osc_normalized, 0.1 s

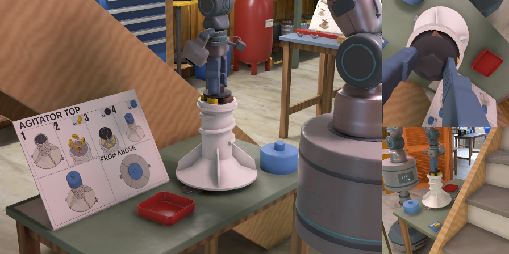R 489 131 293, 1 0 -100, -61 80 -1, 47. Base. Camera -925 1053 778, 81 -48 -34, -51 -86 0

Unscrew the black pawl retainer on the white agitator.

[0.031, 0.007, 0.000, 0.001, -0.003, -0.352, -0.05, 0.000, 0.000, 0.000]
